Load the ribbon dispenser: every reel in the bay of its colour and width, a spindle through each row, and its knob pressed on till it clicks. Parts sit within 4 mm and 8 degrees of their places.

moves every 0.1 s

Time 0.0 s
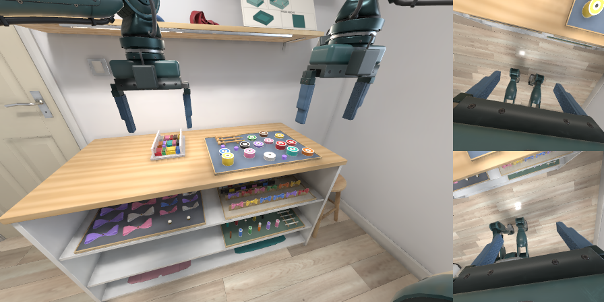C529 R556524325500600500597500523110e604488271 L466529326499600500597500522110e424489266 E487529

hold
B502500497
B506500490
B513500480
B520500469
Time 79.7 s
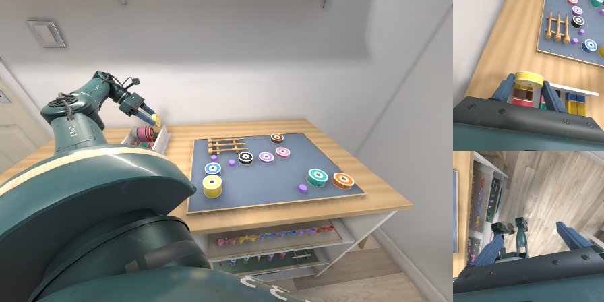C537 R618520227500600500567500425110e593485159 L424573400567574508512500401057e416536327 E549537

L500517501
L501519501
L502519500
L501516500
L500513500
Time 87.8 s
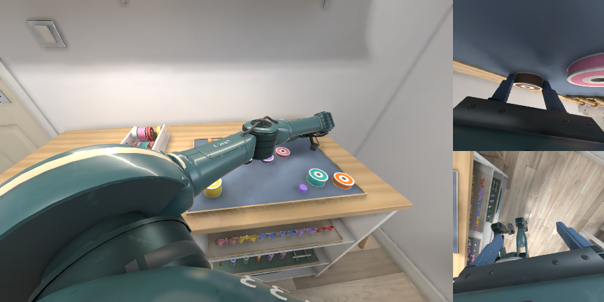C537 R618520227500600500567500425110e593485159 L562593400457567560418500442057e521549328 E549537

L479472501494495495500
L469472501491492492500
L458474501489491490500
L453476500489490488500
L449481501489490488500
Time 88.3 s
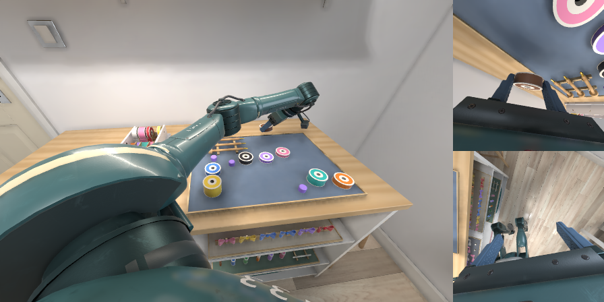C537 R618520227500600500567500425110e593485159 L547580400461580545426501433057e498542343 E549537

L449484501489490488500
L449487501490490488500
L449488501490490487500
L449490501491490487500e447496504
L448492500492490487500e445495500
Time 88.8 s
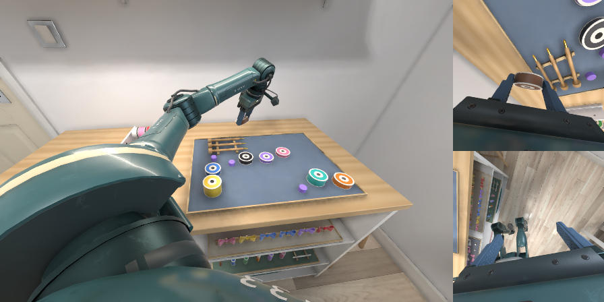C537 R618520227500600500567500425110e593485159 L517572400478595522441505419057e469540348 E549537

L449493500492490486500
L449493501492490486500
L449494501493490486500
L449495500495490486500
L449495501495491485500
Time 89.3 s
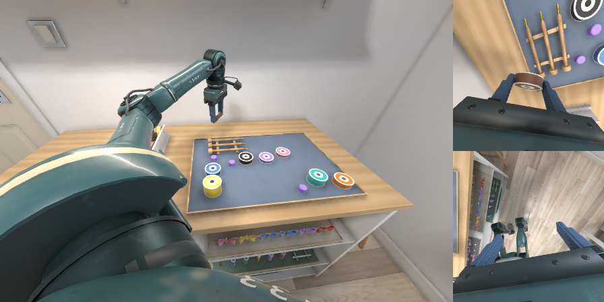C537 R618520227500600500567500425110e593485159 L489569400501600507459507409057e441540343 E549537

L449496501495491485500
L449497501496491485500
L450498501497490485500
L449498501498490485500
L449498500498491485500
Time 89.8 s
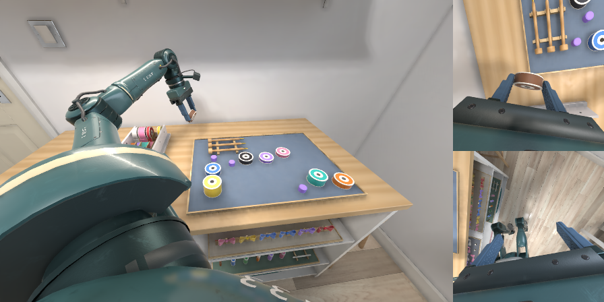C537 R618520227500600500567500425110e594485159 L461567400529596504479510403057e421538331 E549537

L449499500499491485500
L450501501499491485500
L450502501500491485500
L449503501501490485500
L452504501501491486500
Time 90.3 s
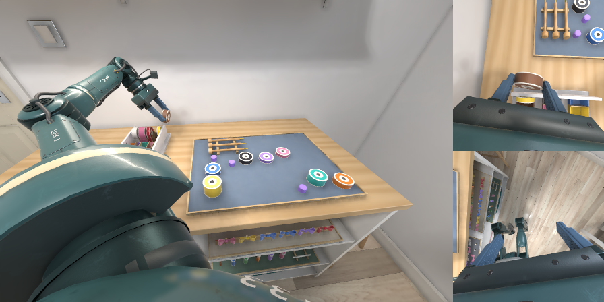C537 R618520227500600500567500425110e593485159 L434568400554583510499513401057e410535321 E549537

L458506501501492488500
L470508501501494491500
L480509500501496494500
L490506500501498497500
L497502500500499499500
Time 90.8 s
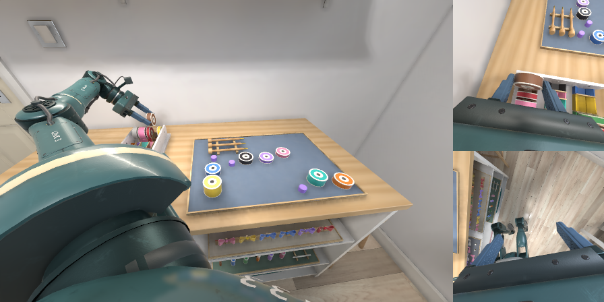C537 R618520227500600500567500425110e594485159 L419572400565574518511514402057e410536320 E549537

hold
hold
hold
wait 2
L501503500
L501508499500500499500
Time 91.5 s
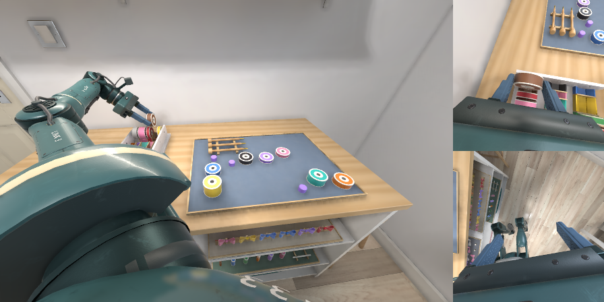C537 R618520227500600500567500425110e593485159 L419573400565574518511514402057e410536320 E549537

L501512499
L500516500e498508499
L500517500e500506500
L500517500e500502501
L499516500e500503500
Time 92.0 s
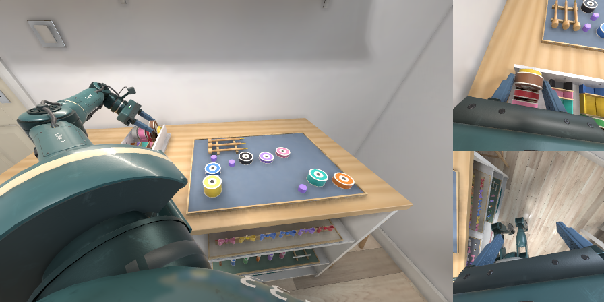C537 R618520227500600500567500425110e593485159 L419581400566573518511514402057e409538320 E549537

L500513500
L500512500
L500511500
L500508500
L500506500
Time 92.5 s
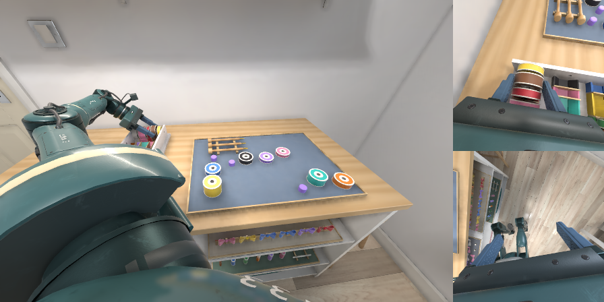C537 R618520227500600500567500425110e593485159 L419587400566573518511514402057e410540320 E549537

L500504500
hold
L500500501501500500500
hold
hold
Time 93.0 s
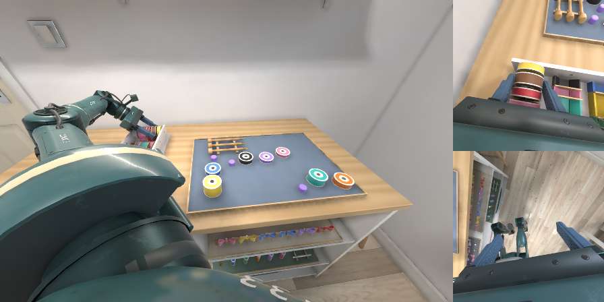C537 R618520227500600500567500425110e593485159 L419588400566573518511514402057e409540320 E549537

L500501500500500500515
hold
hold
hold
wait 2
L500488500
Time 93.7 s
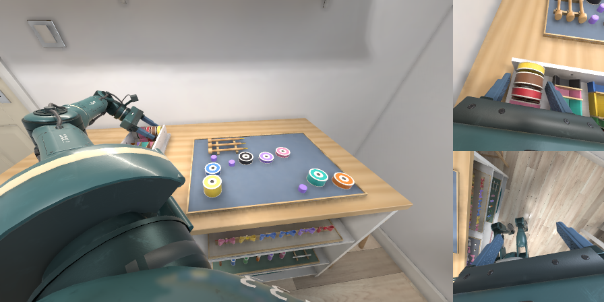C537 R618520227500600500567500425110e593485159 L419588400566573518511514402072e409540320 E549537

L502477499500501502500
L512475495498501508500
L525477490497501513500
L534482487498502517500
L540488485498502518500e493489488
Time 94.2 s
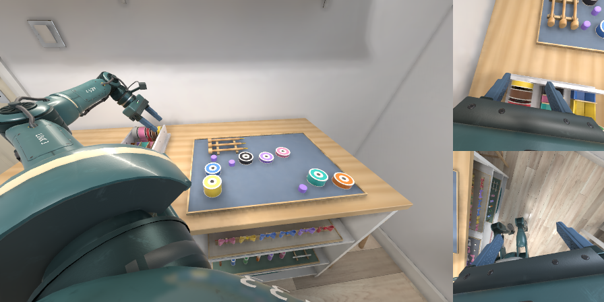C537 R618520227500600500567500425110e593485159 L428576396552584515507513401072e405534314 E549537

L543493484498502518500e498492496
L543495484498502518500e503494504
L544497483497502518500
L544498483497502518500
L543499483498502518500
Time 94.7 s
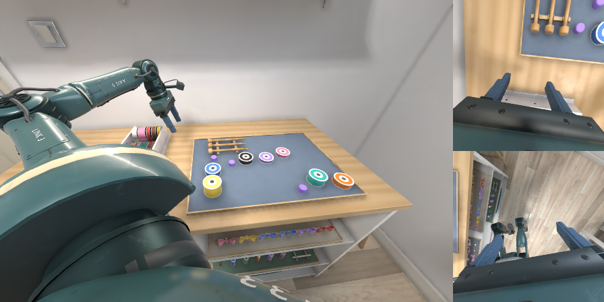C537 R618520227500600500567500425110e593485159 L450574389524597510500510401072e407531317 E549537

L543500484499503518500
L543501484499502518500
L541502484499502517500
L531501488499501513500
L519501493499501508500
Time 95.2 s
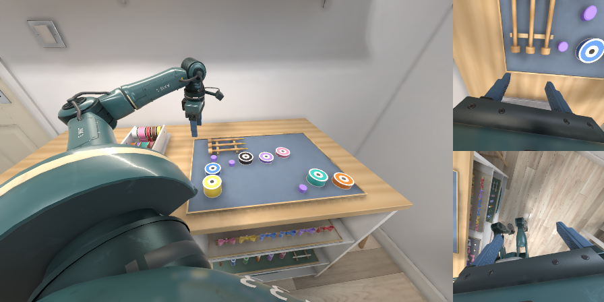C537 R618520227500600500567500425110e593485159 L473573380489599508493507400072e421538332 E549537

L514501495499501506500
L513501495500501505500
L514501495500501505500
Re500500501 L514501495499501506500e515498509
Re500500501 L516502494499501507500e516489509
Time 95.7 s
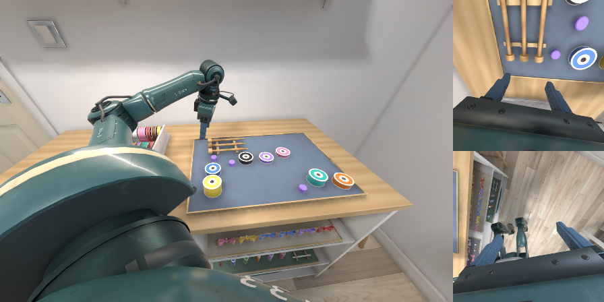C537 R618520227500600500567500425110e593485159 L481574377479598507491505401072e430541338 E549537

Re500500500 L518501493500501508500e518484509
L519501493500501508500e520484509
L518501493500500508500e520485508
L520502492500500509500e525483509
L530504489500502513500e539477511
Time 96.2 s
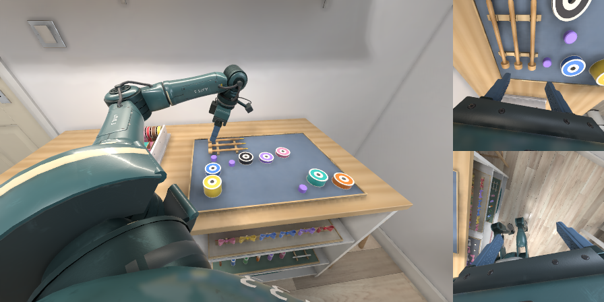C537 R618520227500600500567500425110e594485159 L490575374466594507489504401072e442533343 E549537

L539506485501502517500e556474512
L543507484501502518500e566474508
L542508484501502518500e569479502
L540510484501502517500e571482495
L535512486501502515500e565490491
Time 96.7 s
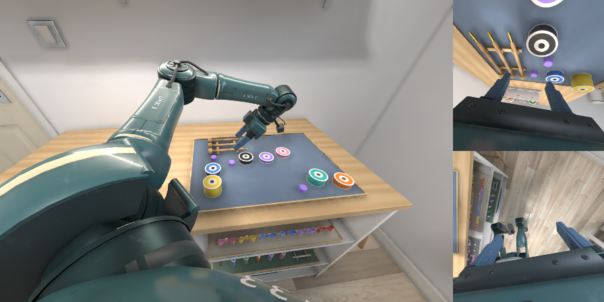C537 R618520227500600500567500425110e593485159 L513579366436576510485501401072e476520346 E549537

L525513491501502512500
L515513494501501508500
L507508497
hold
L500500500500501500500
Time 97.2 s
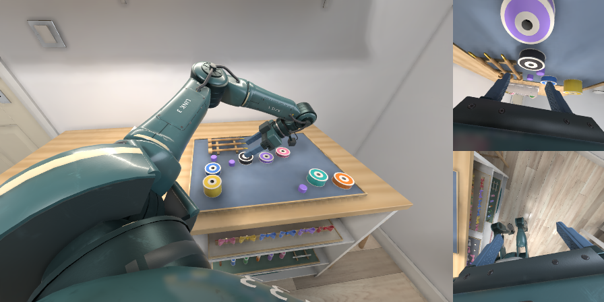C537 R618520227500600500567500425110e593485159 L521583363427567512483500401072e491522343 E549537

hold
hold
L501507500
L502515501499499500500
L502520501
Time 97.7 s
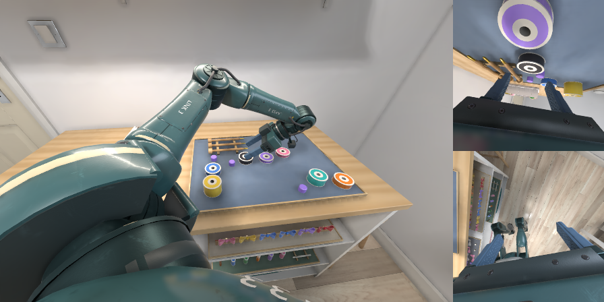C537 R618520227500600500567500425110e593485159 L521585363427567513483500402072e492523343 E549537

L501520500
L500517500
L500513500
L501509500
L500505500
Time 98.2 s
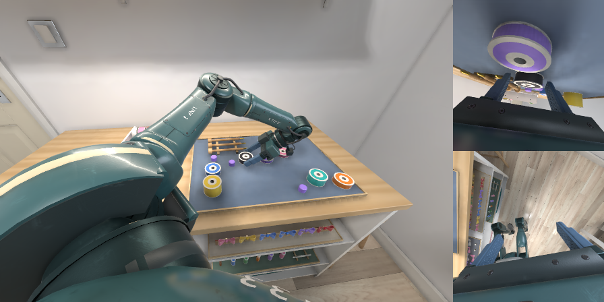C537 R618520227500600500567500425110e593485159 L521594363427567512483499401072e494528343 E549537

hold
hold
L500500500500500500460
L500500500500500500460
L500500500500500500460
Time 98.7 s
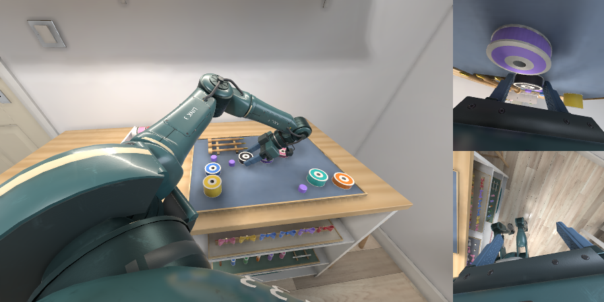C537 R618520227500600500567500425110e593485159 L521595363427567512483499401061e494528343 E549537

L500500500500500500460
L500500500500500500490
L500500500500500500490
L500500500500500500490
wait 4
L498490500500500498500
L495479501500499496500
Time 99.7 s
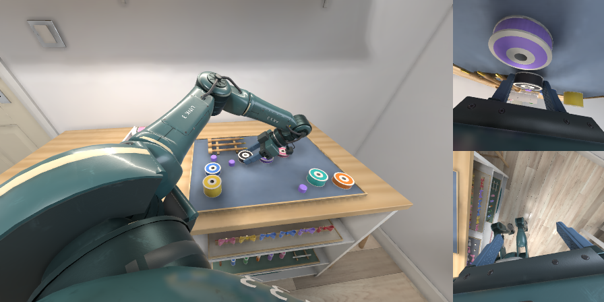C537 R618520227500600500567500425110e593485159 L521592363428568512483500401056e493527344 E549537

L487472502499498491500
L478471504497497486500
L471473506497497483500
L467476507498496482500
L464480507498496482500
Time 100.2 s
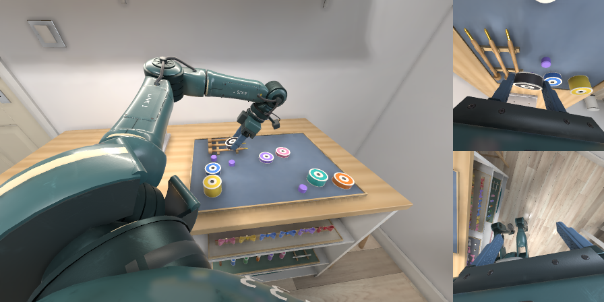C537 R618520227500600500567500425110e593485159 L507578366451587506489500401056e466520346 E549537

L462483507498497483500e435505491
L462486507498497483500
L461488507498497483500
L460489508498496483500
L460490508499496483500
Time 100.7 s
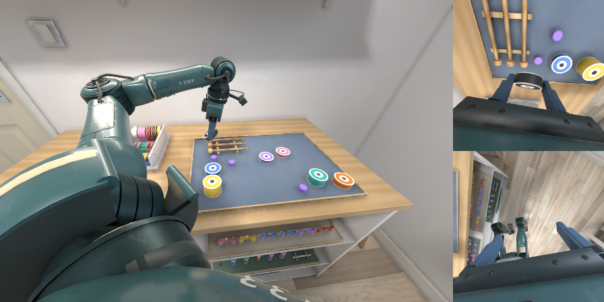C537 R618520227500600500567500425110e593485159 L486571369482598500495499400056e432529338 E549537

L459492507499497483500
L459494507499497483500
L459495508500496483500
L460496508500496483500
L460496507500497482500e479525474
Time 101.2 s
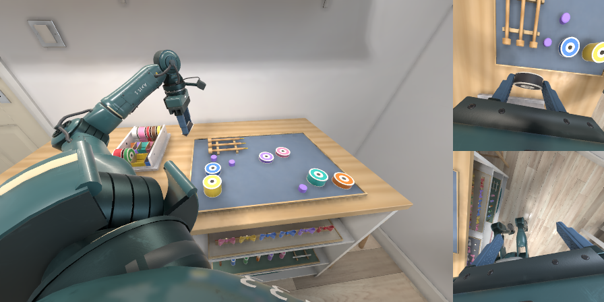C537 R618520227500600500567500425110e593485159 L466568373512599500501500400056e414549325 E549537

L459497507500497482500e479514473
L459498507501497483500e480507473
L459499508501497483500e482503474
L459500508501496482500e484500476
L460502508501496482500e486495479
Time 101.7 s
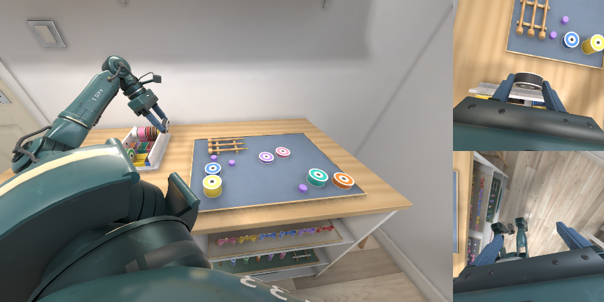C537 R618520227500600500567500425110e593485159 L441568377548588503507499400056e404553310 E549537

L462504507501497483500e488492481
L464506507502497484500e491493485
L473508505502497487500e494496490
L483509503501498491500
L492507502
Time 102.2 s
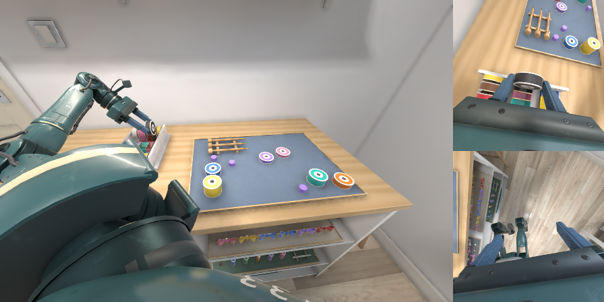C537 R618520227500600500567500425110e593485159 L427571379567574508512500401056e400550304 E549537

hold
L500500500
L500500500500500500500
L500500500
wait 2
L500503499
L499507499501500500500
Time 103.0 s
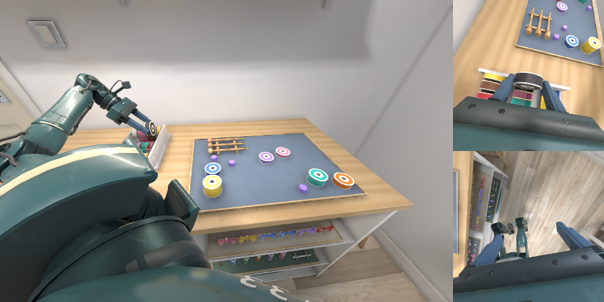C537 R618520227500600500567500425110e593485159 L426572379567574508512500401056e400551304 E549537

L499512499
L500516500
L501519500
L502519501
L501516500
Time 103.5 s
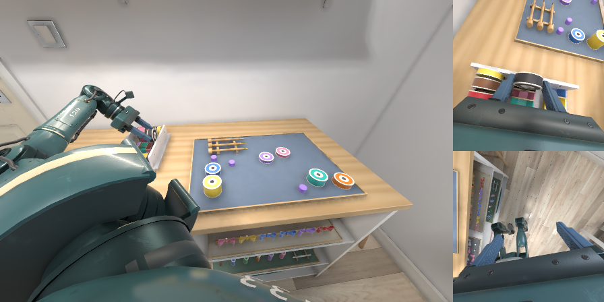C537 R618520227500600500567500425110e593485159 L427580379567574508511500401056e399553302 E549537

L500513500
L500511500
L500510501e501505500
L500508500
L500506500
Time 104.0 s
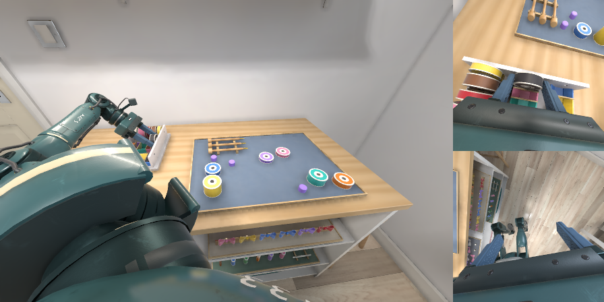C537 R618520227500600500567500425110e593485159 L427587379567574508512501401056e399555301 E549537

L500504500
L500502500
hold
hold
L500500500500500500516
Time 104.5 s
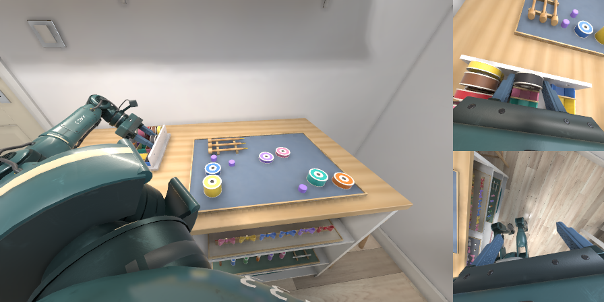C537 R618520227500600500567500425110e593485159 L427588379567574508511501401056e399555301 E549537

hold
hold
hold
hold
hold
L500488500
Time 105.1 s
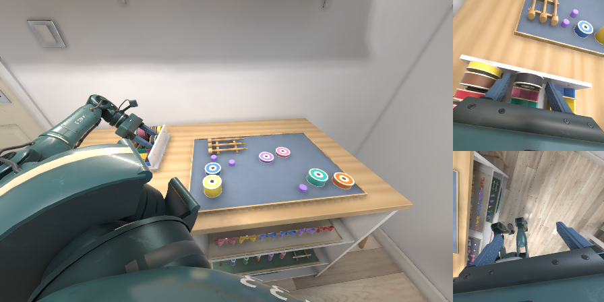C537 R618520227500600500567500425110e593485159 L427587379567574508512500401072e399555301 E549537

L502477499500501501500
L515475499499505506500
L528479499499509511500e505489515
L538484498500512514500
L541489498500512514500
